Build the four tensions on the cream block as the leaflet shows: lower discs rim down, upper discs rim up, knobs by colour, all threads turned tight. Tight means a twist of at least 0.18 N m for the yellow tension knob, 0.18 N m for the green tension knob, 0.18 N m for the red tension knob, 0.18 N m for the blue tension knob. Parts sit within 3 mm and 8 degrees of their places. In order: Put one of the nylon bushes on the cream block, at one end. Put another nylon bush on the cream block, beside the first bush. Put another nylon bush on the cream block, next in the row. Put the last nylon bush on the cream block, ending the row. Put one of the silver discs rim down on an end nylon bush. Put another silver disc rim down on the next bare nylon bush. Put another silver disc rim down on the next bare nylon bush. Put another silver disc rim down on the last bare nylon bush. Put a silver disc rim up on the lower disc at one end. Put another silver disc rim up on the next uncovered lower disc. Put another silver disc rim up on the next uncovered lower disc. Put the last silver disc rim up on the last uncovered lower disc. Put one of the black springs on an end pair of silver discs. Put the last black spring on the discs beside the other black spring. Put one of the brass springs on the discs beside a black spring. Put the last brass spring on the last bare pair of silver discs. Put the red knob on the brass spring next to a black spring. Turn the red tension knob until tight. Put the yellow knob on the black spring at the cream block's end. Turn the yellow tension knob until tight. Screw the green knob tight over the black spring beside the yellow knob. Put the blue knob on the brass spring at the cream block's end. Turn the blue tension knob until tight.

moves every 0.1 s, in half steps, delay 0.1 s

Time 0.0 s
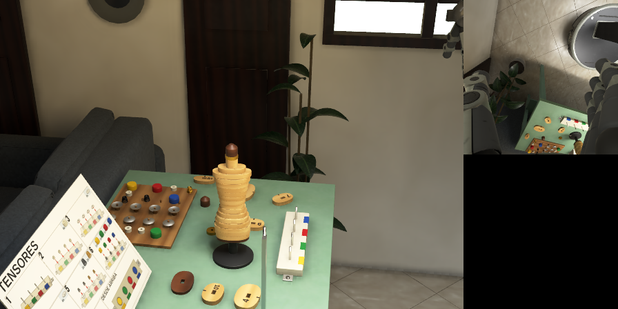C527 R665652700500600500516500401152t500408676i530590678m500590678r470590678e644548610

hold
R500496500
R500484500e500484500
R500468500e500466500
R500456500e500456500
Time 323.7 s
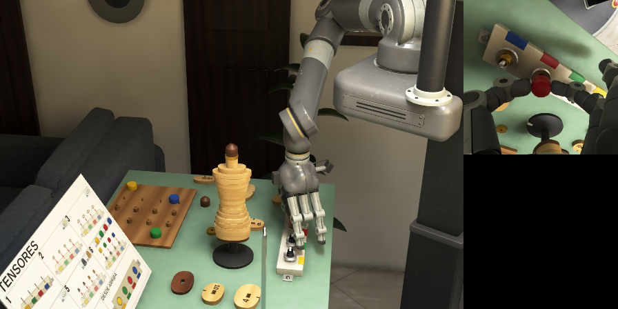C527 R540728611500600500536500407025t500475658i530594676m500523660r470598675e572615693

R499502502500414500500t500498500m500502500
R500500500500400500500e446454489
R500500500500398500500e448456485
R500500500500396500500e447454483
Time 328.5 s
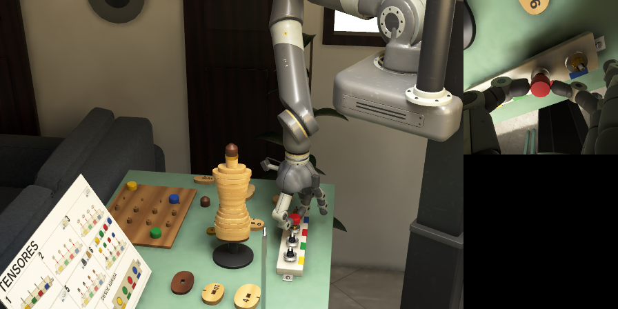C527 R539729611500600500561500579029t500472657i530600674m500525660r470596676e539588679

R499500502500506500500t500502500i500524483m500498499r500528481
R501500503500518500500t500505499i500521486m500493497r500524484
R501500503500554500500t500509497i500511492m500487494r500514491
R500500500500590500500t500512495i500498501m500484492r500493505e550542537
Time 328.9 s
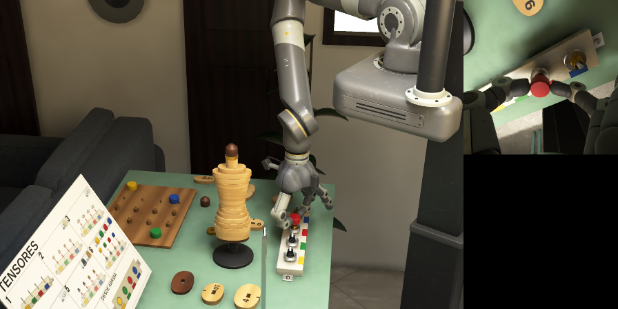C527 R539728611500600500570500571026t500473658i530619662m500523659r470617663e541588680

R499500502500606500500t500511495i500493505m500486493r500492506e564552540
R502498501500608500500t500510496i500497502m500486494r500492505
R500498500500608500500t500508497i500499500m500488495r500492505e562550529
R500500500500608500500i500501499m500489496r500492505
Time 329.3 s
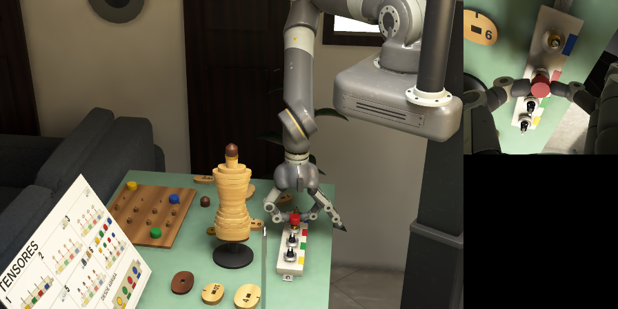C527 R539729611500600500600500498023t500475657i530607671m500522659r470609669e553598688

R499500502500606500500t500506497i500502499m500490496r500492505e557548518
R499500502500602500500t500505498m500492497r500491504e558546517
R500500500500602500500t500504498m500493497r500493503e554546511
R500500500500600500500t500503499i500502498r500494503e550544508
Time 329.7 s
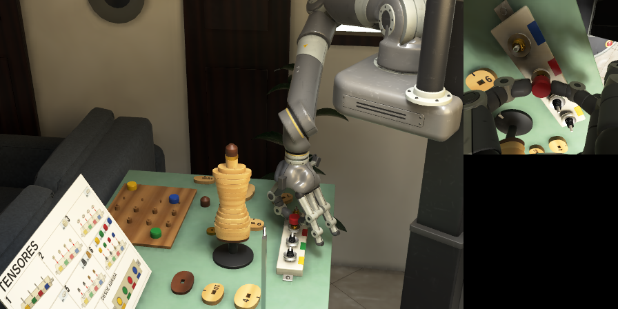C527 R539729611500600499567500426024t500476657i530606671m500523660r470598674e566609692

R499500502500566500500m500494498
R499500502500524500500
Rm500493497
Rm500492497
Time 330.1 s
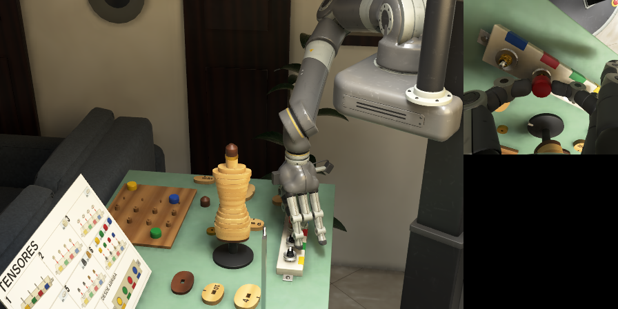C527 R539729611500600499532499405025t500476657i530602674m500524660r470595676e574615693

Rt500502499m500493497
R500500500500494500500t500501500i500503499m500497499
R499500502500488500500t500499500i500501500m500501500
R499500502500456500500t500498500m500502500e478482496
R500500500500418500500e460470492
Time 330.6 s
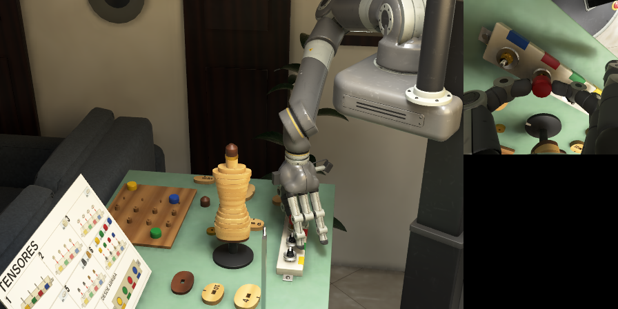C527 R539729611500600499540500409027t500475658i530603673m500525660r470594677e573615693

R500500500500400500500
R500498500500396500500t500499500i500505497r500506497e447454487
R500498500500396500500t500499500
R500500500500394500500e445454480
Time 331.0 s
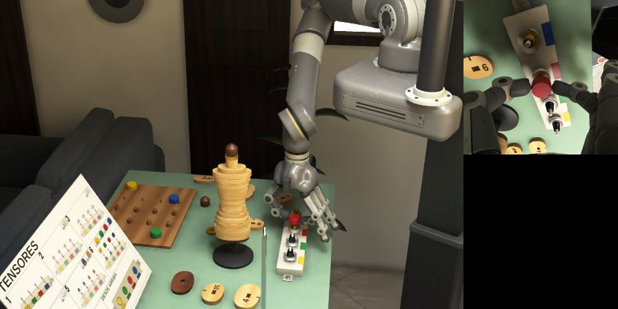C527 R539728611500600500592500462029t500474658i530603674m500526660r470597676e562606691

R500500500500394500500r500502499
R501500498500394500500e440450472
R501500498498392499500
R500498500498392499500e442448460
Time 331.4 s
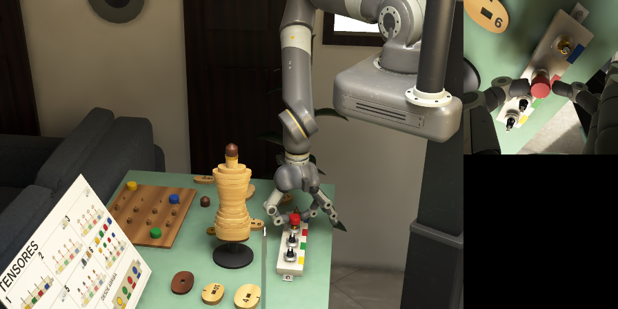C527 R539729611500600500591500542030t500473658i530606671m500526660r470600674e549596686

R500498500500422500500
R502500501500468500500
R502500501
R499500502500500500500
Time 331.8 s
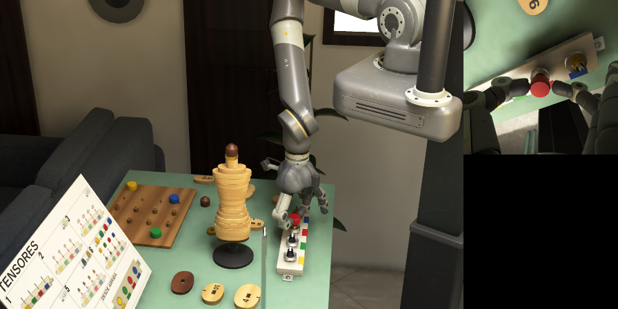C527 R539729611500600500562500579030t500472658i530606671m500526660r470600674e540588679

R500500500
Ri500503498m500499500r500507496
R500500500500504500500t500502499i500518486m500498499r500524483
R500500500500510500500t500506498i500515488m500490496r500519488
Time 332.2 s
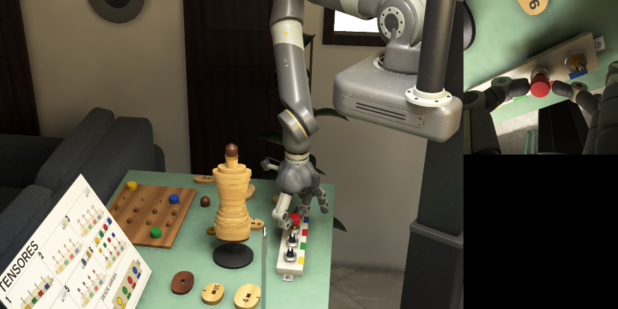C527 R539729611500600500562500578030t500472658i530608671m500526660r470603672e540588679

R500500500500538500500t500511495i500508494m500483492r500507496e525520520
R502500501500578500500t500514494i500496503m500480490r500492506
R502498501500602500500t500510495i500492506m500485492r500492506e559546538
R500498500500608500500t500511496i500492506m500485494r500492505e567552539
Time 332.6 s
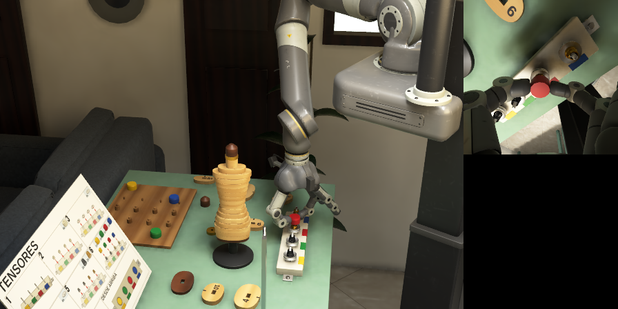C527 R539729611500600500589500546023t500475657i530617663m500521658r470613666e545592683

R500500500500608500500t500510496i500492506m500487494r500492505
R500498500500606500500t500508497i500492505m500488495r500492505e559546525
R500500500500606500500t500507497m500490496r500492505
R500500500500604500500t500506497i500497501m500492496r500493504e558552515
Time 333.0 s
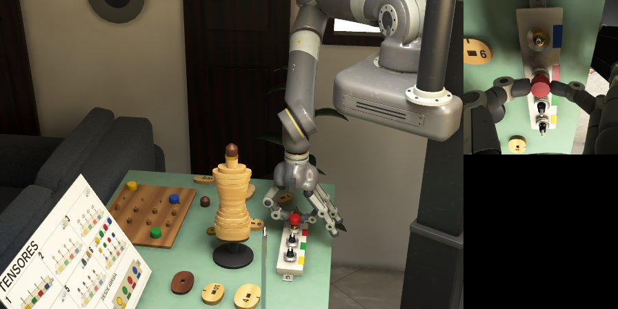C527 R539729611500600500594499465024t500475658i530607671m500522659r470605672e559603690

R499500502500602500500t500504498i500496502m500494497
R499500502502602501500i500494503m500494498e552544510
R500500500502582501500t500503499i500493504m500494498r500498501
R500500500500542500500i500494503m500492497
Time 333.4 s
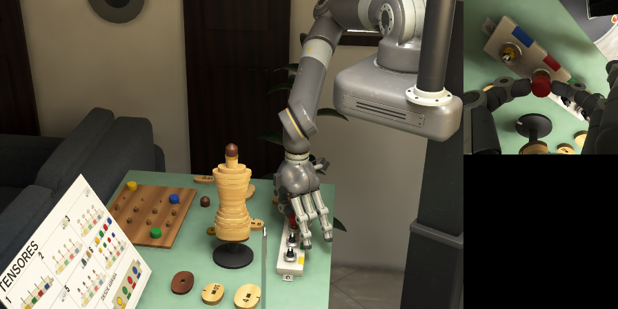C527 R540729611500600500542500409025t500475657i530602673m500524660r470599675e571614693

Ri500496502
Rt500504498i500497501r500499500
Ri500497501
R499500502500496500500t500502499i500499500m500495498
R499500502500492500500t500501500i500502499m500499500r500501500
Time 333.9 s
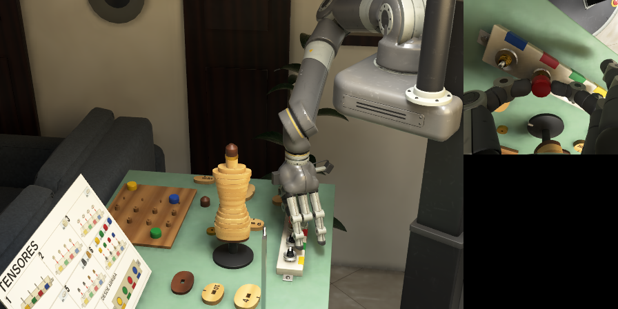C527 R540729611500600500532500405025t500475657i530596676m500523660r470598675e573616693

R499500502500470500500t500498500m500501500e490492498
R500500500500432500500m500501500
R500500500500406500500t500498500e455460494
R498500499500398500500
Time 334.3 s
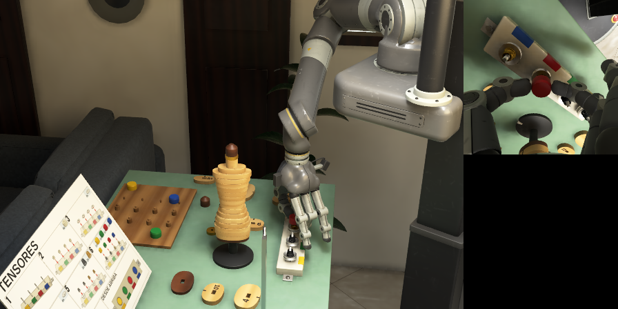C527 R540729611500600500557500418028t500474658i530597675m500525660r470599675e570613693

R500500500500398500500e447454487
R500500500500396500500
R500500500500392500500e444454478
R501500498498392499500
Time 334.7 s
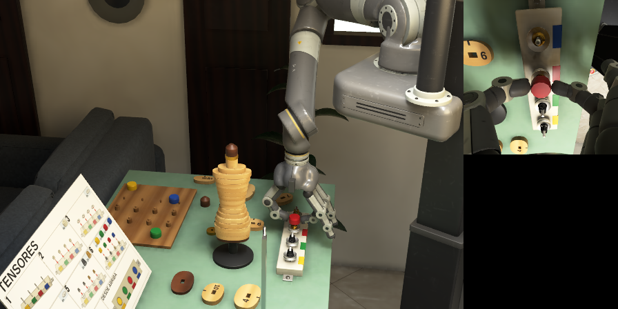C527 R539729611500600500599500483029t500473658i530598675m500525660r470599675e557602689

R503500499498394499500
R500498500500392500500e442448466
R500498500500406500500
R502500501500448500500
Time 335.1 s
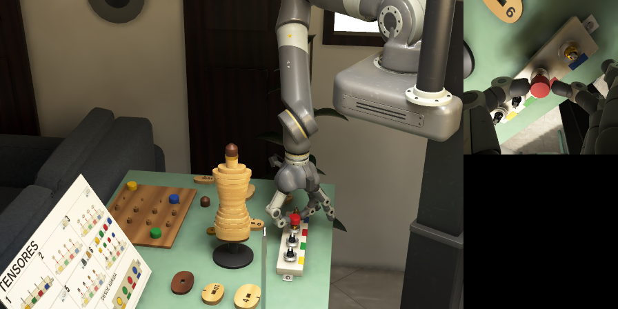C527 R539729611500600500578500562029t500473658i530598675m500525660r470599675e544591682

hold
hold
R500498500498508499500t500501500i500514492m500499500r500512492
R500500500498518499500t500503499i500527482m500498499r500526482
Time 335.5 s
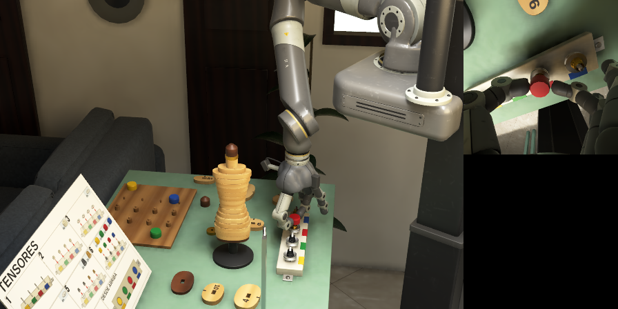C527 R539729611500600500562500579030t500472658i530598675m500525660r470599675e540588680

R500500500500554500500t500506498i500520487m500492497r500520487e532524524
R500500500500590500500t500510496i500505497m500486494r500505496e553544536
R499500502500606500500t500512495i500492506m500483492r500495504e563552538
R499500502500608500500i500492506m500485493r500492506
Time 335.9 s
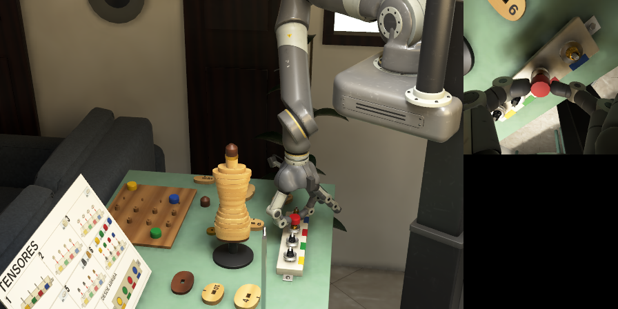C527 R539729611500600499588500548024t500474657i530619662m500522659r470619662e547594684

R499500502500608500500i500492505r500492505e561550526
R499498502502608501500t500509496i500492505m500488494r500492505e563552525
R501498503502606501500t500507497i500492505m500489495r500492505
R500500500500602500500t500506498i500492505m500491497r500492505e554544515
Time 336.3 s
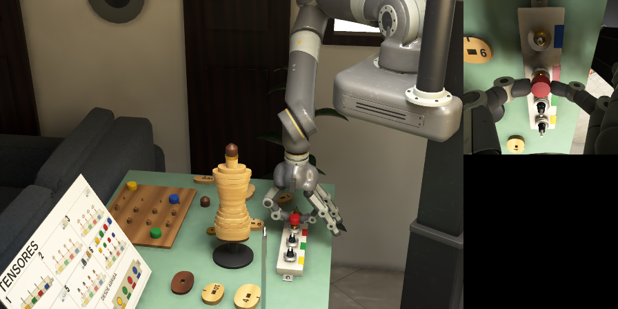C527 R539729611500600500594500467023t500476657i530609669m500522659r470608669e561605691

R500500500500602500500t500505498i500492504m500492497r500492505e554546511
R501500503500600500500t500504498m500494497e551544506
R499500502500566500500i500496502m500494497r500497501
R500500500500524500500t500503499i500496502
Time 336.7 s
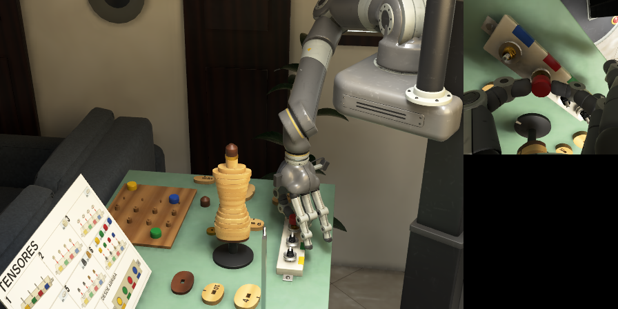C527 R539729611500600500543500410024t500476658i530599674m500523660r470600674e572615693

Rm500493497
Rt500504498i500497501m500492497r500497501
Rt500503498m500493497
R499500502500496500500t500501499i500501500m500497499r500499501
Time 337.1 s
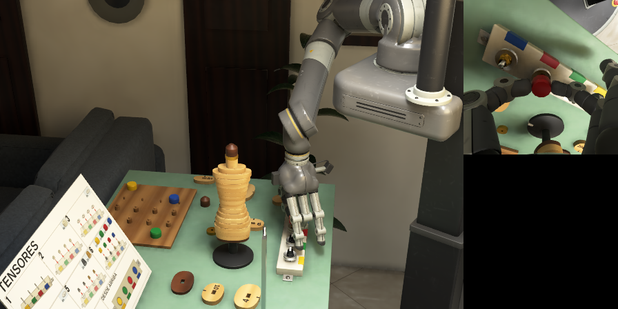C527 R539729611500600500533500405024t500475658i530595676m500524659r470598675e574616693

R500500500500488500500t500499500m500501500r500502499
R500500500500456500500t500498500m500502500r500502499e482486498
R500500500500418500500
R500500500500400500500e451456493
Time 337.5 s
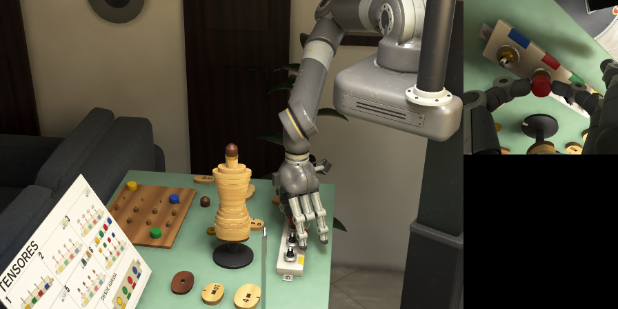C527 R539729611500600500547500412027t500474658i530597676m500525660r470598675e572615693

R500498500500398500500
R500498500500396500500e449452488
R500500500500394500500
R500500500500394500500m500499500e446454478
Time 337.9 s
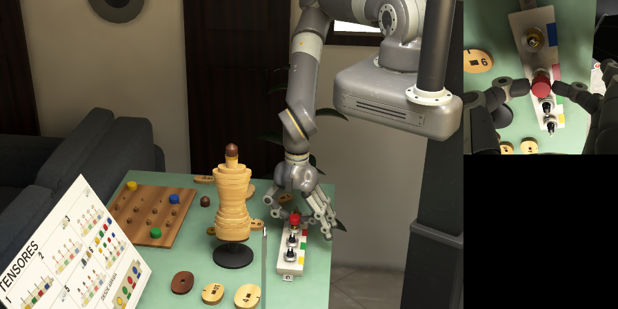C527 R539729611500600500596500472029t500473658i530597676m500526660r470598675e560604690

R501500498498392499500
R501500498498392499500e441448468
R502500501500394500500
R502498501500422500500e458464470
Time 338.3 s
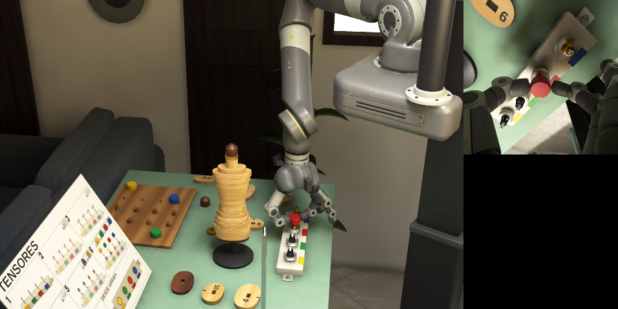C527 R539729611500600500585500552028t500473657i530597676m500525660r470598675e547594684

R500498500500466500500
hold
hold
Ri500507496r500507496
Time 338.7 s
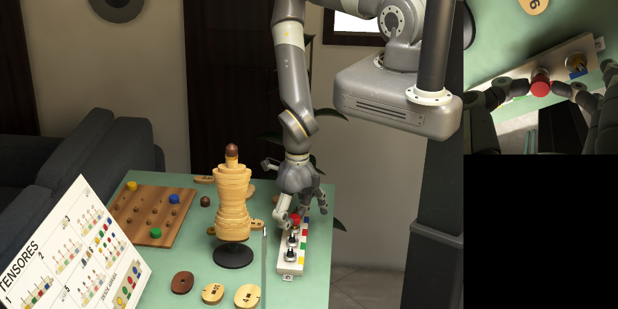C527 R539729611499600500562500579029t500473658i530597676m500525660r470598675e541589680

R502500501500506500500t500502500i500528481m500498500r500526483
R501500503500518500500t500506498i500523485m500492497r500521487
R501500503500554500500t500510496i500510494m500485493r500508495e535526526
R499500502500590500500t500511495i500494504m500484492r500494504
